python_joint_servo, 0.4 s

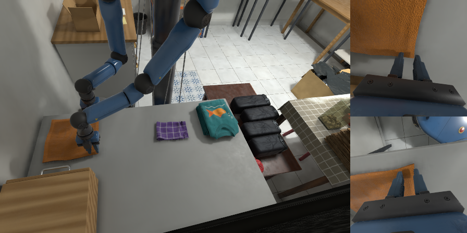R joints -2 -7 109 1 -101 -35, 399 -199 33, 3 1 -100, -61 79 -1, 26. L joints -32 38 47 -8 -81 67, 587 -64 35, 13 8 -99, -55 83 -1, 26. Torso joints 703. Base. Camera 810 394 900, -57 -15 -81, -39 92 10
right.servo_j([-0.042, -0.117, 1.910, 0.011, -1.762, -0.616])
right.gripper.move(0.026)
left.servo_j([-0.559, 0.656, 0.824, -0.141, -1.412, 1.165])
left.gripper.move(0.026)
torso.move(0.703)
base.move(0.000, 0.000, 0.000)

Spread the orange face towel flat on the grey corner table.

right.servo_j([-0.061, -0.110, 1.840, -0.014, -1.720, -0.610])
right.gripper.move(0.027)
left.servo_j([-0.554, 0.677, 0.723, -0.131, -1.331, 1.160])
